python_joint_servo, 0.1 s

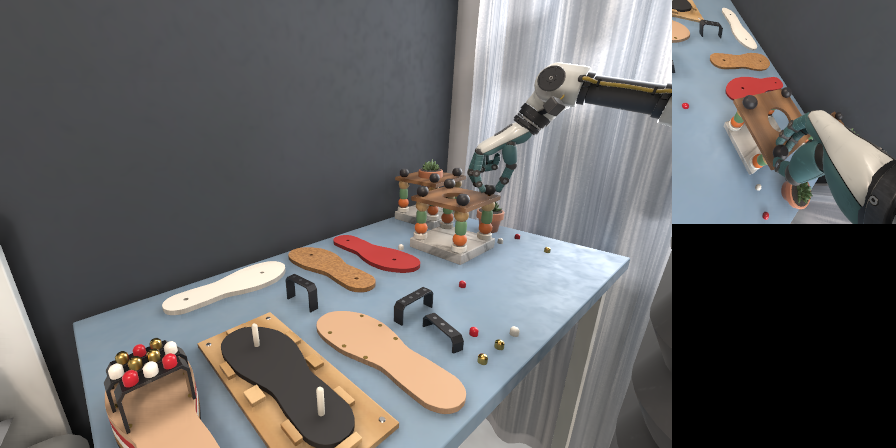R joints 7 43 97 57 -68 -21, 466 -409 149, -1 0 -100, 90 43 -1, 17, tips 16 33 123, 24 65 125, 5 65 125, -10 40 62, -21 39 56. Torso joints 439. Base. Camera 142 373 346, 69 -64 -33, -69 -72 -4
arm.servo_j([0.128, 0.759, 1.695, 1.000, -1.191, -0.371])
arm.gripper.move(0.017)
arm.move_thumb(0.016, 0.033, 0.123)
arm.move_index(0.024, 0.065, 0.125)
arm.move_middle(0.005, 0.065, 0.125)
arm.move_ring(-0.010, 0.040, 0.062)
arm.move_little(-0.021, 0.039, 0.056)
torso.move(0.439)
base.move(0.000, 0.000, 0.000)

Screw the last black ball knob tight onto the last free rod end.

arm.servo_j([0.059, 0.664, 1.801, 0.597, -1.169, 0.135])
arm.gripper.move(0.002)
arm.move_thumb(0.017, 0.053, 0.116)
arm.move_index(0.022, 0.051, 0.121)
arm.move_middle(0.005, 0.052, 0.120)
arm.move_ring(-0.010, 0.040, 0.060)
arm.move_little(-0.020, 0.039, 0.055)
